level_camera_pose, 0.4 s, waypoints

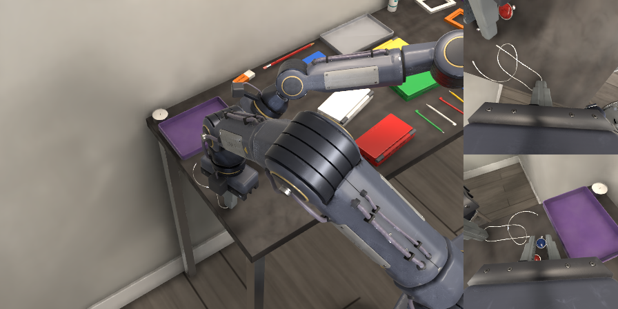R -38 918 782, -63 76 -17, -27 0 96, 21. L -31 925 645, 0 100 0, 77 0 -64, 0. Camera 940, -2 77 64, 100 3 0
R490729445437576483473500596021 L492731411500600500577500436000

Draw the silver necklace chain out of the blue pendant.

R487722451435576496494500600000 L492730411500600500577500436014
